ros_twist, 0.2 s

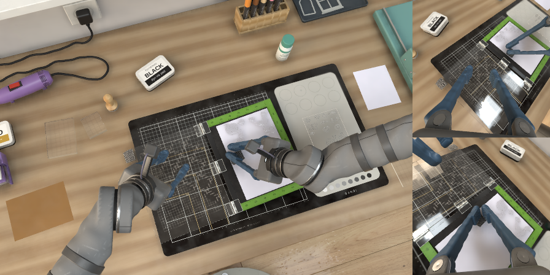R 500 -266 792, 63 24 -74, 60 -76 26, 4. L 556 -118 842, 20 -61 -77, -95 -31 0, 44. Camera 345 -25 1768, 22 -20 -95, -61 -79 3

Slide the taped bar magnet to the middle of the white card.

right_twist: {linear: {x: 0.000, y: 0.000, z: 0.000}, angular: {x: 0.00, y: 0.00, z: 0.00}}
right_gripper: {position: 0.007}
left_twist: {linear: {x: 0.000, y: 0.000, z: 0.000}, angular: {x: 0.00, y: 0.00, z: 0.00}}
left_gripper: {position: 0.044}
